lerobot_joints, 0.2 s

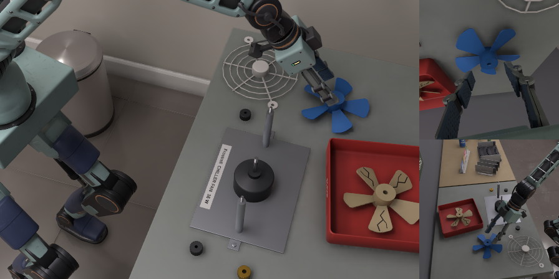R joints -18 36 21 87 -28 25 21, 635 377 79, 50 31 -81, -53 85 0, 61. Torso joints 257. Base. Camera 822 -453 1018, -29 50 -82, 86 51 0
{"j1.pos": -17.8, "j2.pos": 36.0, "j3.pos": 20.5, "j4.pos": 86.9, "j5.pos": -27.8, "j6.pos": 24.5, "j7.pos": 20.5, "grip.pos": 44, "t1.pos": 256.6, "forward.pos": 0.0, "left.pos": 0.0, "turn_left.pos": 0.0}

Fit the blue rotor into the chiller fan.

{"j1.pos": -18.8, "j2.pos": 38.0, "j3.pos": 19.6, "j4.pos": 85.6, "j5.pos": -28.4, "j6.pos": 23.8, "j7.pos": 21.0, "grip.pos": 44, "t1.pos": 256.5, "forward.pos": 0.2, "left.pos": 0.0, "turn_left.pos": 0.0}
